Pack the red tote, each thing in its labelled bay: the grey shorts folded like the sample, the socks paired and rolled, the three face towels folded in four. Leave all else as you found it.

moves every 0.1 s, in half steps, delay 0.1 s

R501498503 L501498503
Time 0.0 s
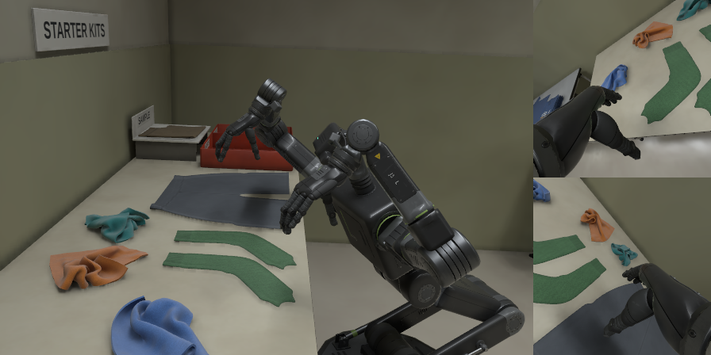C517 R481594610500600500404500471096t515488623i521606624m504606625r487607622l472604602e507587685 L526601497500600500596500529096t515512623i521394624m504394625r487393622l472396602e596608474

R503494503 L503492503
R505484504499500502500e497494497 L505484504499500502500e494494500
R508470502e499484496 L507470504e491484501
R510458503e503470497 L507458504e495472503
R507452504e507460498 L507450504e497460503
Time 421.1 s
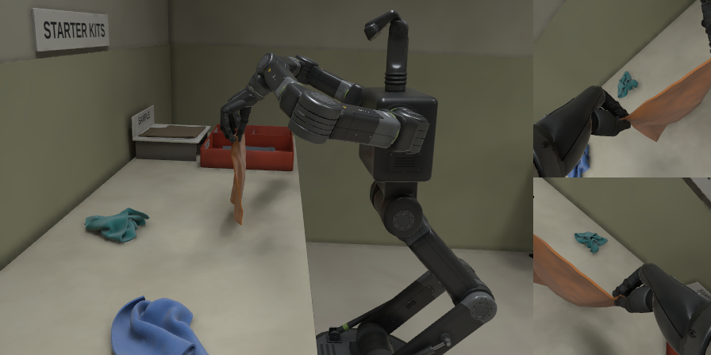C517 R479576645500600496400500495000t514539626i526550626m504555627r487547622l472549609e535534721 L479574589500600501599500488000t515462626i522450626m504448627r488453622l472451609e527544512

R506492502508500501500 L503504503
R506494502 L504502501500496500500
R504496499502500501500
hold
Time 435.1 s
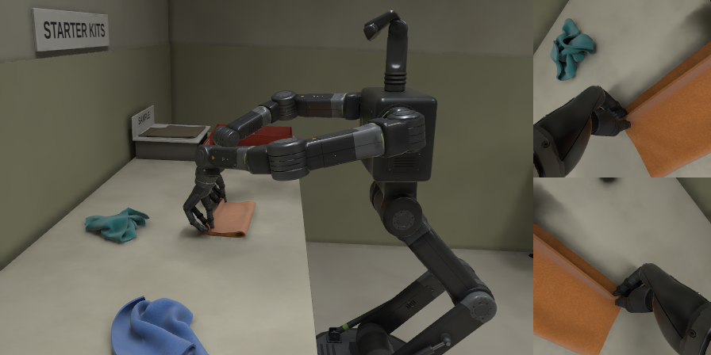C517 R464644648542591498410542504000t512539626i524551626m504554626r487547622l472549609e519566703 L459644590542591493589458484000t515463626i522450626m504448627r488453621l472451609e515574534

hold
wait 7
R500498500 L496498499
R497500501t504519493i497492497m500496498r500505501l499505502 L490500499t501480492i498507497m500503497r499494501l499495501
R494500500t503498498i498509500m500510499r499520502l498518502 L487500500t500501498i499490501m500489500r499486502l497482502
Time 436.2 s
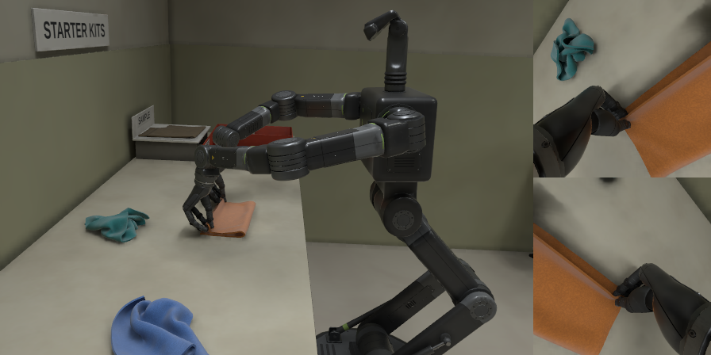C517 R464644648542591498409542504000t512539626i524551626m504554626r487547622l472549609e519566703 L458644590542591493589458484000t515463626i522450626m504448627r487453622l472451609e515574534

R489500501t503481499i500523500m500517500r498530501l499525501 L487500500t500520499i500476500m500479499r498469502l499475501
R490498499t503476500i499523500m500521500r500520499l502524499 L490498499t500523499i500472500m500474500r501479500l501476499
R492496499t501478500i498517499m500516500r502508498 L491496501m500484499
R492496499t500490499i498513498m500511499r502505498l502507499e497496491 L491496501t500508499i500485498m500489499r501494498l502492499
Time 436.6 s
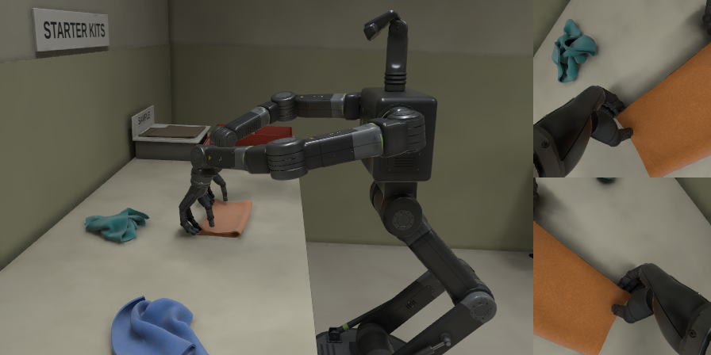C517 R462644648542591498409542504036t515521625i522571626m504572626r486574623l472576610e519567701 L455644590542591493589458484038t515481625i521430626m504427625r487426623l471424610e515575537

R491496501i499511498m500507499e495496490 L491498501i500489499m500493500l501497499
R489494501m501505500e497494491 L489494501i500491499r500496499
R492488499i500505500m501504500 L492490499
R492480499i500503501m500502501 L492482499
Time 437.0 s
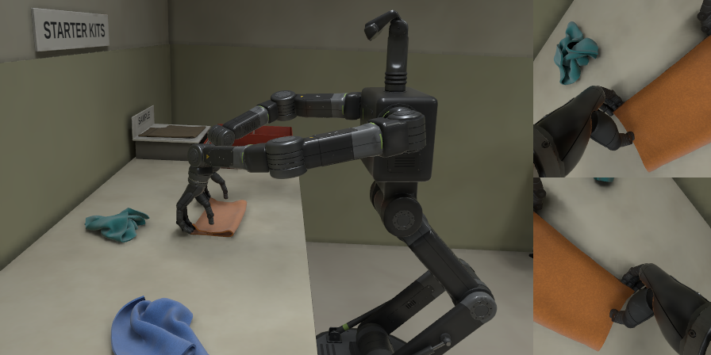C517 R460643648542591498409542504050t515515624i520580624m504580624r488578621l473580610e518566700 L454643590542591493589458484050t515485624i521420624m504420625r487421622l473420609e514574538

R494476500 L496478499500502500500
R497474501499496502500t500501500i500497501m500497500 L499474497499504502500i500502501m500502500
R501476504499492504500i500495501m500497500 L504476495501508504500i500505501m500503500
R500474506500488506500 L505472491502512507500i500505501
